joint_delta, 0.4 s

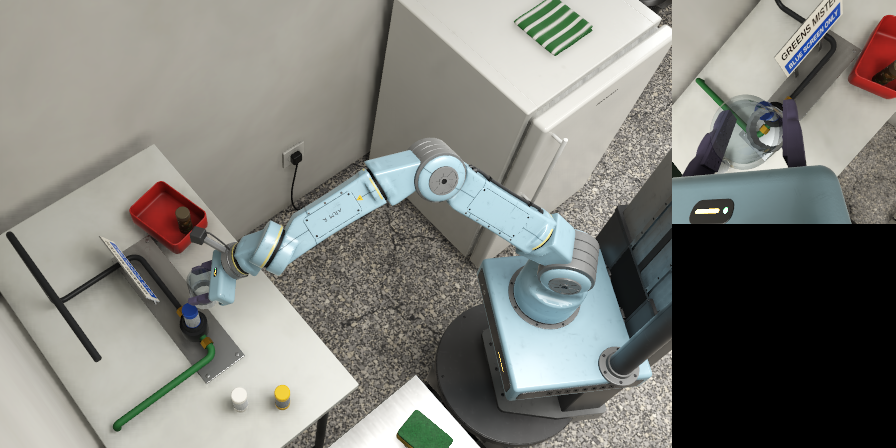R joints 23 49 44 72 110 -38 70, 823 -27 205, 77 -12 -62, -14 -99 1, 53. Torso joints 461. Base. Camera 707 643 1583, -11 -48 -87, -99 13 5

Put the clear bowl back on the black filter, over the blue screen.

R455554491405523464482491
